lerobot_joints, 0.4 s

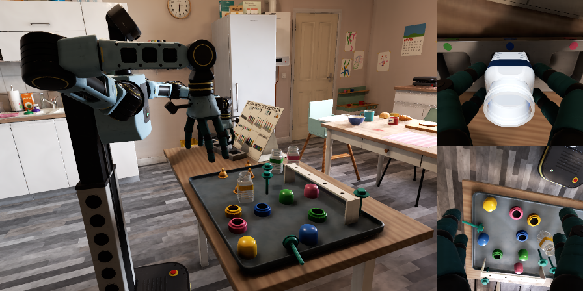R joints 46 124 -38 123 -64 88 80, 292 -450 293, 0 0 -100, -34 94 0, 112, tips 19 -66 131, 19 66 131, -19 66 131, -19 -66 131. L joints 79 59 -95 87 -95 77 -43, 501 343 71, -1 1 -100, 32 -95 -1, 53, tips 19 34 131, 19 -35 132, -19 -35 132, -19 34 131. Torso joints 732. Base. Camera 222 -1079 492, 16 94 -29, 98 -18 -5
{"right_j1.pos": 46.0, "right_j2.pos": 124.1, "right_j3.pos": -38.2, "right_j4.pos": 123.2, "right_j5.pos": -64.1, "right_j6.pos": 87.7, "right_j7.pos": 79.6, "right_grip.pos": 100, "right_thumb_x.pos": 18.6, "right_thumb_y.pos": -65.9, "right_thumb_z.pos": 131.1, "right_index_x.pos": 18.6, "right_index_y.pos": 65.9, "right_index_z.pos": 131.1, "right_middle_x.pos": -18.6, "right_middle_y.pos": 65.8, "right_middle_z.pos": 131.2, "right_ring_x.pos": -18.6, "right_ring_y.pos": -65.8, "right_ring_z.pos": 131.2, "left_j1.pos": 79.3, "left_j2.pos": 59.5, "left_j3.pos": -94.7, "left_j4.pos": 87.2, "left_j5.pos": -95.0, "left_j6.pos": 76.5, "left_j7.pos": -43.0, "left_grip.pos": 48, "left_thumb_x.pos": 18.6, "left_thumb_y.pos": 34.0, "left_thumb_z.pos": 131.0, "left_index_x.pos": 18.6, "left_index_y.pos": -35.4, "left_index_z.pos": 131.7, "left_middle_x.pos": -18.6, "left_middle_y.pos": -35.0, "left_middle_z.pos": 131.7, "left_ring_x.pos": -18.6, "left_ring_y.pos": 34.5, "left_ring_z.pos": 131.4, "t1.pos": 732.2, "forward.pos": 0.0, "left.pos": 0.0, "turn_left.pos": 0.0}

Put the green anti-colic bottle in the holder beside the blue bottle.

{"right_j1.pos": 46.1, "right_j2.pos": 124.2, "right_j3.pos": -38.2, "right_j4.pos": 123.2, "right_j5.pos": -64.0, "right_j6.pos": 87.7, "right_j7.pos": 79.5, "right_grip.pos": 100, "right_thumb_x.pos": 18.6, "right_thumb_y.pos": -65.8, "right_thumb_z.pos": 131.2, "right_index_x.pos": 18.6, "right_index_y.pos": 65.7, "right_index_z.pos": 131.2, "right_middle_x.pos": -18.6, "right_middle_y.pos": 65.7, "right_middle_z.pos": 131.2, "right_ring_x.pos": -18.6, "right_ring_y.pos": -65.7, "right_ring_z.pos": 131.2, "left_j1.pos": 79.3, "left_j2.pos": 59.6, "left_j3.pos": -94.7, "left_j4.pos": 87.5, "left_j5.pos": -95.0, "left_j6.pos": 76.5, "left_j7.pos": -42.9, "left_grip.pos": 57, "left_thumb_x.pos": 18.6, "left_thumb_y.pos": 39.9, "left_thumb_z.pos": 130.9, "left_index_x.pos": 18.6, "left_index_y.pos": -40.0, "left_index_z.pos": 131.5, "left_middle_x.pos": -18.6, "left_middle_y.pos": -40.0, "left_middle_z.pos": 131.3, "left_ring_x.pos": -18.6, "left_ring_y.pos": 40.1, "left_ring_z.pos": 131.3, "t1.pos": 732.2, "forward.pos": 0.0, "left.pos": 0.0, "turn_left.pos": 0.0}
